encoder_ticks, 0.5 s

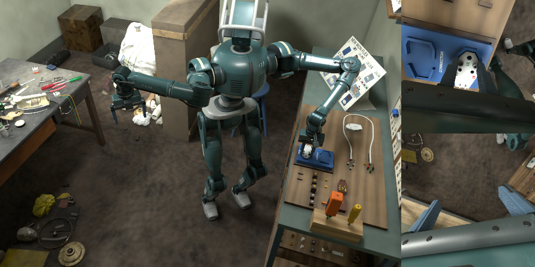R joints 113 13 70 107 64 97 54, 164 -571 345, 0 0 -100, 0 100 0, 110. L joints 101 47 -124 114 -94 63 25, 406 209 76, 1 0 -100, -65 -76 -1, 35. Torso joints 432. Base. Camera 1252 -659 1253, -68 25 -69, 35 94 0
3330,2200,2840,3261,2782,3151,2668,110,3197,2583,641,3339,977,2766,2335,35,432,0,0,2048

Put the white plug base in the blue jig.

3330,2201,2840,3261,2782,3151,2668,110,3194,2579,643,3334,983,2766,2333,0,432,0,0,2048
